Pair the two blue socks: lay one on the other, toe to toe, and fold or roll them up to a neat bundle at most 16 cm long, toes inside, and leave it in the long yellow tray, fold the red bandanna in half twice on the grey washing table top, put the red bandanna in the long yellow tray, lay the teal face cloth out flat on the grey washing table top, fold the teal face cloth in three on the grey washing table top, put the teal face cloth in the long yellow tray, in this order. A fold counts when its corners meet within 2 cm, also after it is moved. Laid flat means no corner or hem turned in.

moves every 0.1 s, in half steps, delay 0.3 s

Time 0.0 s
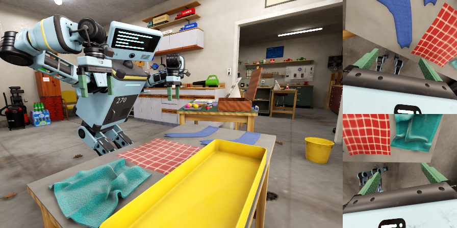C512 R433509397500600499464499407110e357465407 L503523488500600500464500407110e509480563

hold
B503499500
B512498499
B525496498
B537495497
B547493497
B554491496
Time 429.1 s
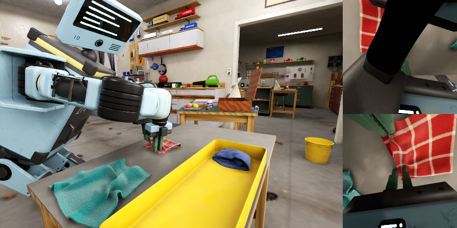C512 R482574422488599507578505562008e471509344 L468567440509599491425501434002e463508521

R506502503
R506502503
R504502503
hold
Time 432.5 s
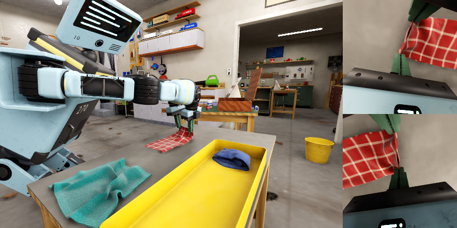C512 R526565464501598519571486569002e477506393 L510565483519598501430515430002e455503544

hold
hold
L502500500
hold
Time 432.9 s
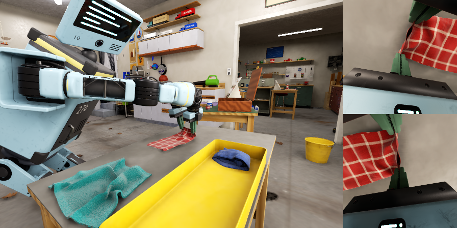C512 R529567467503598521571483568002e476507398 L514567486521598503430517431002e455504544

hold
hold
hold
R496490497 L494490497
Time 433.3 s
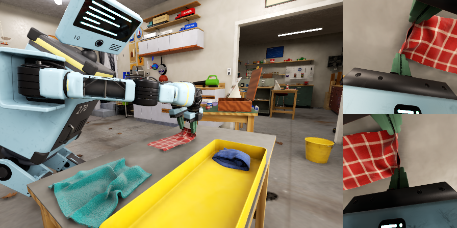C512 R529567467503598521571483568002e476507399 L514567486521598504430517430002e455504544

R493478495 L487478492
R485458490498498502500 L480460487498498502500
R478446485497496504500e508466469 L472448482497498504500
R473438478 L467440477498498502500
R467436473 L461438472e502464498
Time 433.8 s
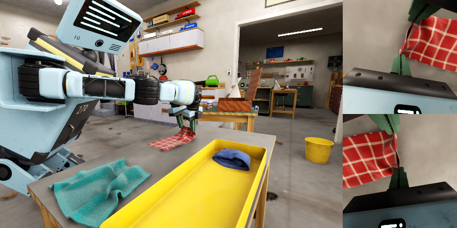C512 R528564466503598520571483568002e476506397 L512564485521598503430517430002e455503544

R466436469 L460438466
R465438465 L459440462
R465440461502500500500 L459440462502500500500
R463440461e498468441 L459440462504500499500
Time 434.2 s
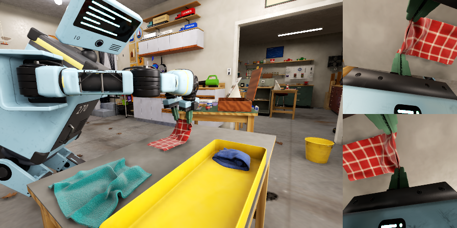C512 R522550462502598520570484569002e479499388 L505551480520598502431516429002e455497545

R461440458502500498500e494464439 L457442458504500499500
R460442456503500496500 L453446457504500499500
R458448454505500497500 L453448457505500497500
R456450453505500497500 L452452455505498497500
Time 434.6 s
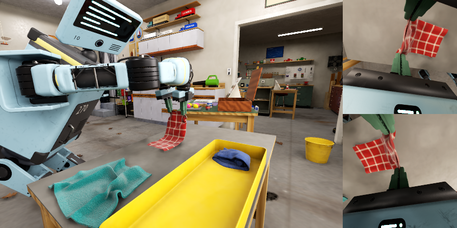C512 R514537454503598521570483569002e479493375 L496538471521598504431517429002e456490541

R456448451505500497500 L452452453505498497500
R457450449503500496500 L452452455505500497500e507456450
R456454451503502496500 L453454457505500497500e500446454
R460456456505502497500 L455458459505500497500e494438453
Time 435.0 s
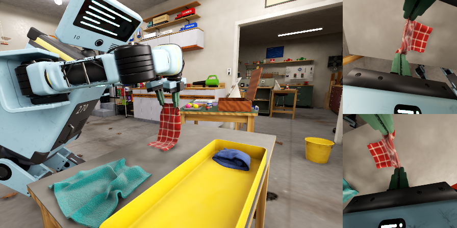C512 R504525444506597524569478569002e477487361 L486526461524597506432521429002e459482534

R467464461 L463464464504500499500e493448461
R474470468 L470472472e494462471
R485482480 L480484483e497480479
R491490489 L489492490e499492492
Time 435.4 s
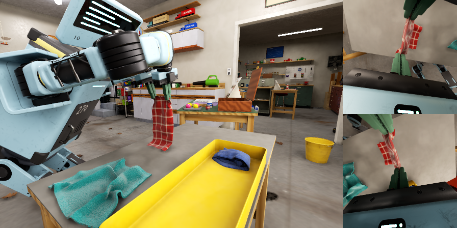C512 R494516434509596527569474567002e473484348 L477517451527596509433526430002e459471524

R499496494 L495496495e501500494
R503498496500500498500
hold
hold
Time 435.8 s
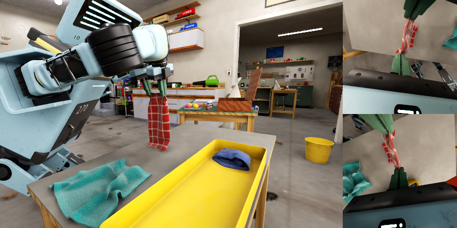C512 R491512430509596527569475568002e470482344 L473513448527596510433526430002e458466519

hold
hold
hold
hold
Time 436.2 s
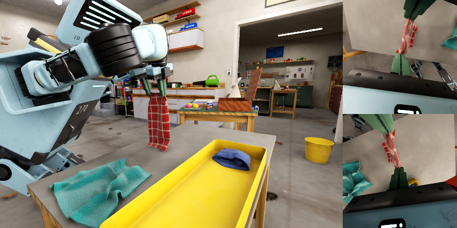C512 R491512430509596527569474568002e470482343 L473513447527596510433526430002e459466519

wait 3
R499494492498502502500 L497496495498502502500
R494488483495506505500 L493490489495506505500
R486478470491508509500 L487482478492510511500
R479474461488510510500e488476486 L482476467490512513500
R472474454488512512500e483476477 L477476460490514515500
R469480449488512512500 L474480458490514515500
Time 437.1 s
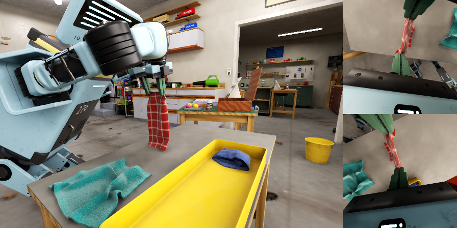C512 R489511428507597525571478566002e470481343 L472511446525597507431523432002e459466518

R472488454490512513500 L477490462490512513500
R479496463490510511500 L484498469492512511500
R497508481493508509500 L502510488493510509500
R516518500493506509500 L519518507493508509500
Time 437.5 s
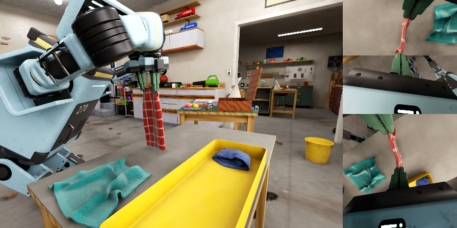C512 R483506418500599517578489562002e467477339 L467506437516599497423511437002e459466515

R532528517495506507500 L535528521495506507500
R543536526495504503500 L544536528497504506500
R546542529498502502500 L546542531
R548546531e520516533 L548546533
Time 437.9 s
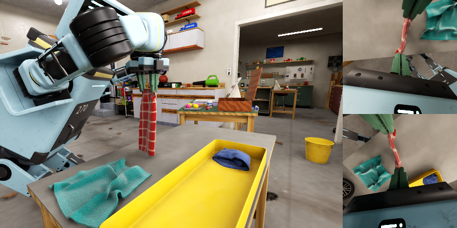C512 R483508415494599512582498558002e466477338 L468509435509599491418503442002e461470514

R550550531 L550550533
R552552534 L552552534
R552556534 L554556536
R552556534 L554556536e498534526
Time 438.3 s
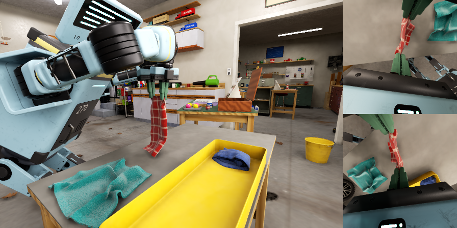C512 R492517422492599510582500557002e471480345 L478518442507599490418501443002e462477521

R552556534 L552556535498500500500e496530528
R550556533 L552556535e497530524
R550556533 L552558535500500500500
R550558533 L550560533
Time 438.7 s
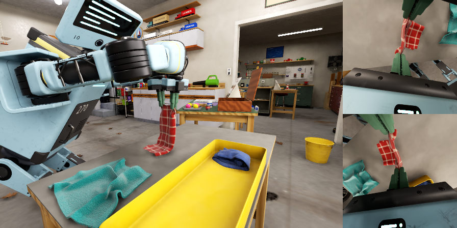C512 R503529429492599510582501557002e475486353 L489529449507599490418500443002e462485526

R548558533e511522552 L552558534
R546556531e507520549 L550558533
R544556528 L546558531
R541558528 L544558528
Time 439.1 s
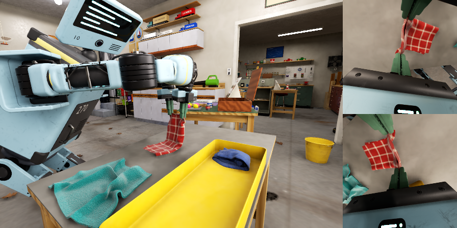C512 R514541436492599510582501557002e478492364 L499542456507599490417500444002e461492530

R539556528 L541556528
R537554525 L539556526
R533552523 L533552523
R529550520 L529550520e501522494
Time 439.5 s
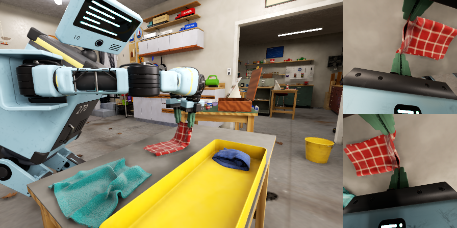C512 R523554443492599510582501557002e479498375 L509554463507599490417500444002e461498531

R526546518 L526548516e501520492
R522544515 L522544513e499520494
R518538513 L517540510e499518494
R513532510 L513532510e499514496
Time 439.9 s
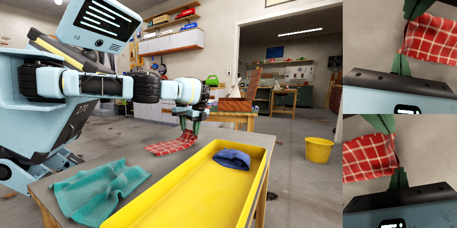C512 R530565447492599510582501557002e478504388 L516566468507599490417500444002e461504530

R509522505 L509522505
R506514503 L506514503
R504508503500500498500 L502506500
L502504502
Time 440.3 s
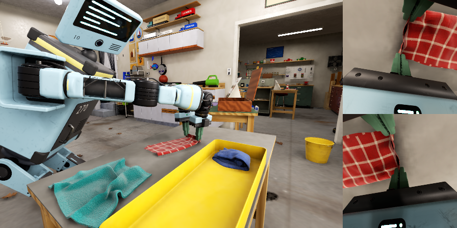C512 R533573450492599510582501557002e476508399 L519573470507599490417500444002e461508529

hold
L500504500
hold
hold
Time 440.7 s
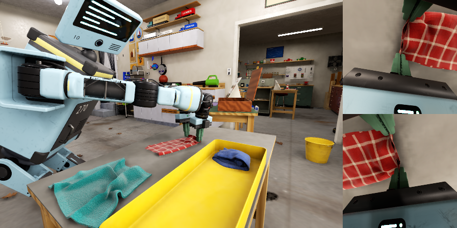C512 R534574450493599510582500557002e475509401 L520575470507599490417500444002e461509528

R502502500500500500510
R502500500500500498509
R504500503503502496500
R507498505505502493506
R511496508507500491500
R513490508508500487503
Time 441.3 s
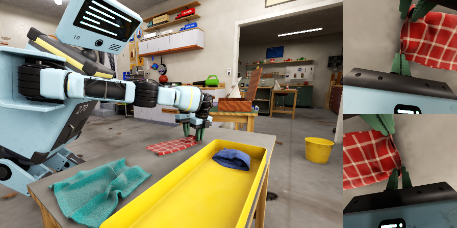C512 R534574450493599511582499557011e475509401 L520575470507599490417500444002e461509528

R515478508510502487500
R513466506510502487500 L500502500
R500456500e510472461
R483452492500500498495
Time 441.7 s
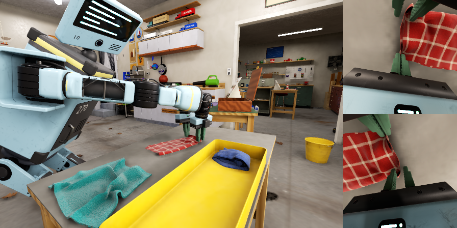C512 R536573452501599515583491556020e476509395 L520575470507599490417500444002e461509528

R452460483
R425472475495500503491
R406478467493500505500
R398482467493498505500e495480423
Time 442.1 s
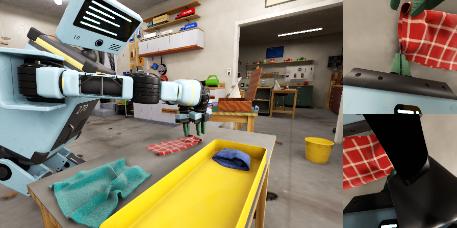C512 R536564452507598519582484554020e478504386 L520575470507599490417500444002e461509528

R395488471493498505500e493482434
R394496475493498505496e493488451
R399506486495496507500e494498469
R402516494495494509500e496504483
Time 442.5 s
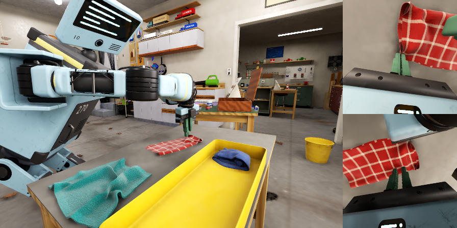C512 R517558445505599516582487555011e478500369 L520575470507599490417500444002e461509528

R401524498495492509500e499510496
R405526503495492507495
R411528502495492507500
R421530501495494505500
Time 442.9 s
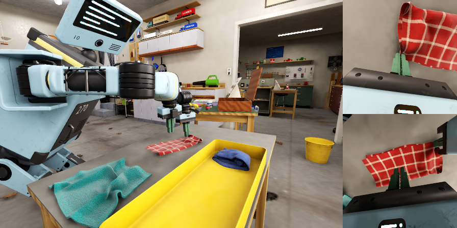C512 R495559442501599512581492558005e477499361 L520575470507599490417500444002e461509528

R442532498497496504500
R462532497499498504500
R480524495
R491516495
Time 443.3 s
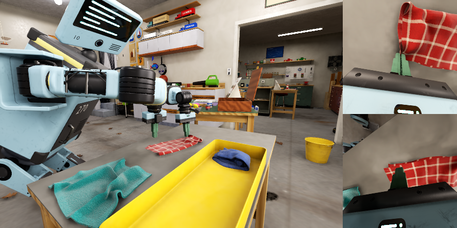C512 R476565442496600508578498562000e477502361 L520575470507599490417500444002e461509528

R498508498
R500504500
hold
hold
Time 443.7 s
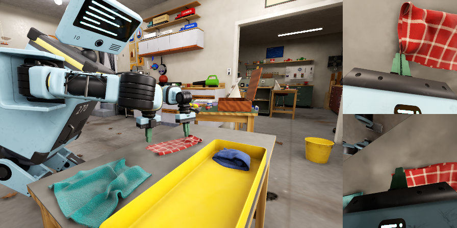C512 R470570441495600508578499563000e477506361 L520575470507599490417500444002e461509528

hold
R500502500
R500506500
R500510500
R500514500e501498506
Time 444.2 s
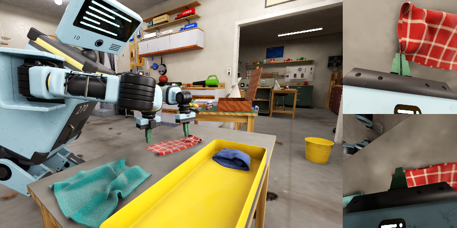C512 R470571441495600508578499563000e477506361 L520575470507599490417500444002e461509528

R500514500e501498506
R500512498e500504502
R500510498e498508500
hold
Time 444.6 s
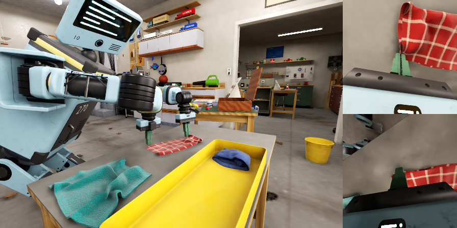C512 R470573441495600508578499563000e477506361 L520575470507599490417500444002e461509528

R500502500
hold
hold
hold
R500504500
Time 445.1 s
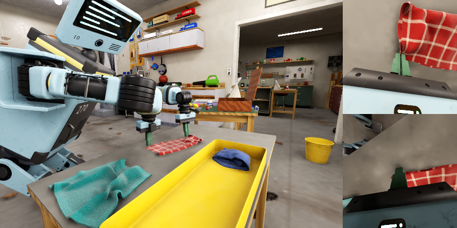C512 R470575441495600508578499563000e476507361 L520575470507599490417500444002e461509528

hold
R500506500
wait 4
L502502500500500500510
L504500503
L506498503
L508496503500500500510
L507496505
L509496505500500500510
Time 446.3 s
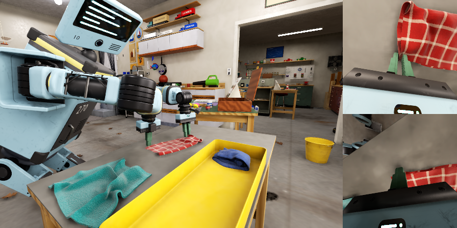C512 R470575441495600508578499563000e476507361 L520575471507599490417500444012e461509528

L511498508
L509500505500500500504
L505500505
L504500503
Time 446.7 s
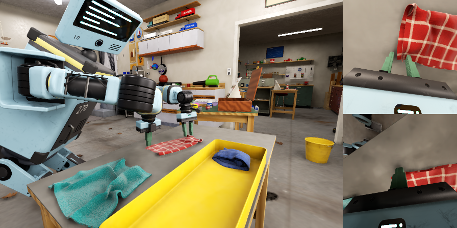C512 R470575441495600508578499563000e476507361 L522574472507599490417500444032e461509528

L504500503
hold
hold
hold
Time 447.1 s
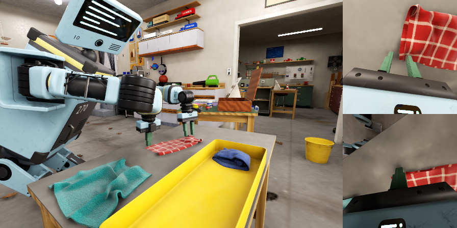C512 R470575441495600508578499563000e476507361 L523574473507599490417500444036e461509528

hold
L500500500502500500500
L500502500506500499500
L500502500508500499500
L500502500508500499500
L500502500508500501500
L500502498506500501500
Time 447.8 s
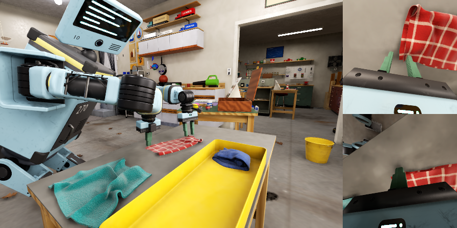C512 R470575441495600508578499563000e476507361 L523574473507599492417502444036e461509527

hold
hold
L500500502502500500500
hold
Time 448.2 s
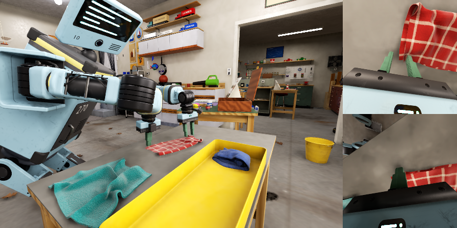C512 R470575441495600508578499563000e476507361 L523574473507600498417505444036e462508524

hold
hold
L500502498
L500504498
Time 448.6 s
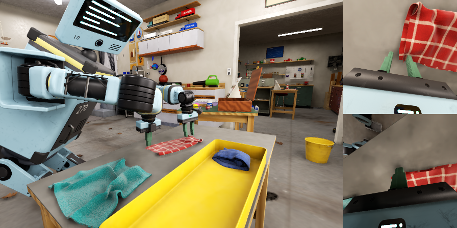C512 R470575441495600508578499563000e476507361 L523574473507600499417505444036e462508524

hold
L502504502
L504504503
L507504505
L509502505
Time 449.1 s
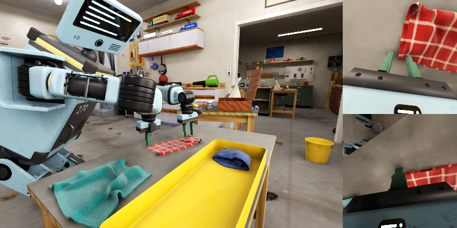C512 R470575441495600508578499563000e476507361 L523575473507600499417505444036e462508524

L509502507
L509504507
L509504505
L506502503
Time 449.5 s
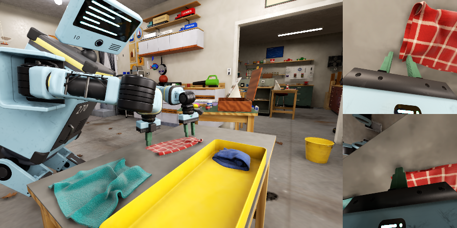C512 R470575441495600508578499563000e476507361 L524575474507600499417505444036e462509523

hold
hold
hold
hold
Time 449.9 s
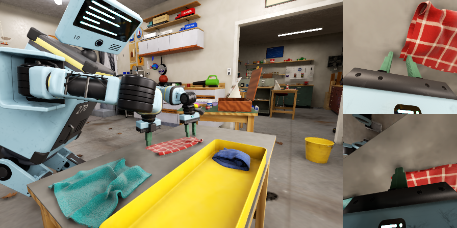C512 R470575441495600508578499563000e476507361 L526576475507600499417505444036e463509523

L500502500
L500504500
L500506500
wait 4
L502504502
L506504503
L509504505
L509504507
L511504508
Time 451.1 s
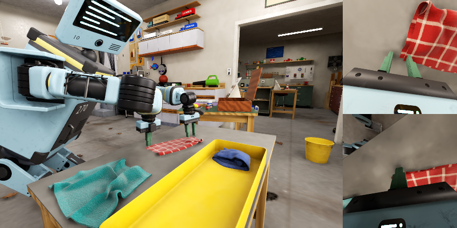C512 R470575441495600508578499563000e476507361 L526576475507600499417505444036e462509523

L513504508
L509504507
L505504505
hold
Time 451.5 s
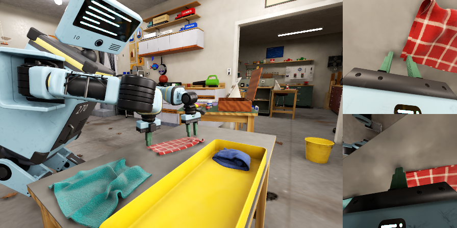C512 R470575441495600508578499563000e476507361 L528576476507600499417505444037e463509522

hold
hold
hold
hold
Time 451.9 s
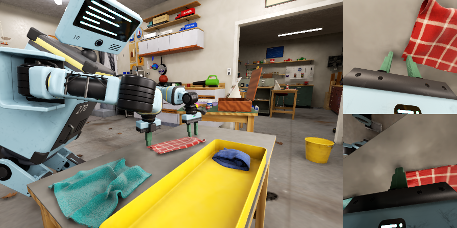C512 R470575441495600508578499563000e476507361 L529576477507600499417505444037e463509521

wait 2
L504504503
L507504505
L509504507
L511504508
L509504505
L509504505
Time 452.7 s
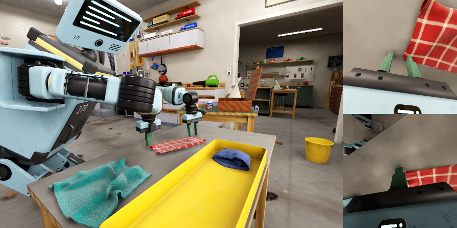C512 R470575441495600508578499563000e476507361 L530576477507600499417505444037e463509521

hold
hold
hold
R500502500 L502502502
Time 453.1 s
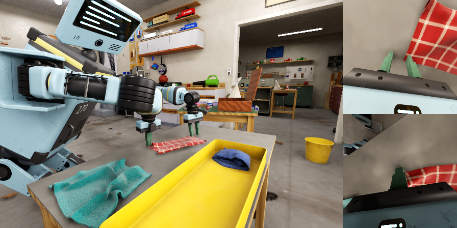C512 R470575441495600508578499563000e476507361 L531576478507600499417505444037e463509519

R500500502498500500500 L502498502500500498500
R497494504 L502490502498500498500
R495484507 L500484500496500497500
R494476511 L498478498494500499500
R494474515 L497476495494500499500
R494472517 L493474493492500501500
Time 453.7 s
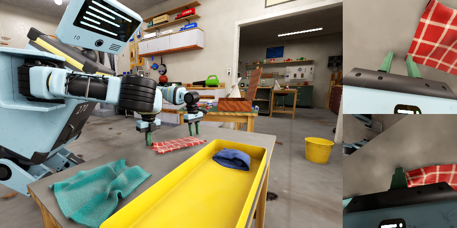C512 R470574441495600507578499563000e477507362 L532575479508600498417505444036e463509520

R496472518 L491474491492500501497
R498478512 L491478491494500501500
R499486508 L493486493496500501500
R499492504
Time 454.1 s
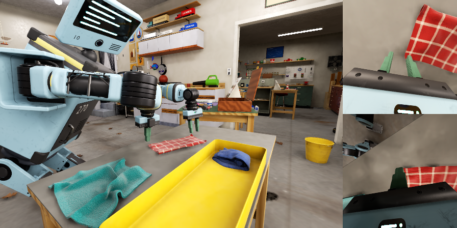C512 R468569444495600507578499563000e477504364 L531570478508599493417503444036e462507524

R500498502 L500498500
hold
hold
hold
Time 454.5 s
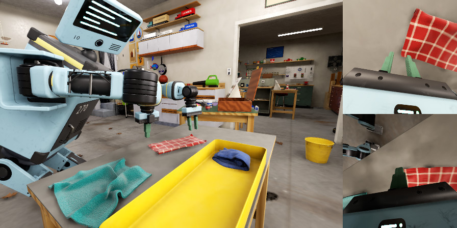C512 R468565446495600507578499563000e478503366 L529567476508599490417501444033e462506525

hold
B502502501
B508509504
B514517507
B518522508
B517521507
